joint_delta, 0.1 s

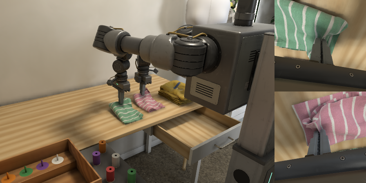R joints 88 -8 -116 50 -69 15 63, 608 -24 841, 0 0 -100, -100 3 0, 3. L joints 92 13 -116 77 -66 7 62, 583 150 841, 0 0 -100, 100 -4 0, 2. Torso joints 735. Base. Camera -378 821 1392, 71 -58 -39, -62 -78 4

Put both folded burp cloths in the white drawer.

R496497496490503503495503 L497497499493502501497498 B500500500
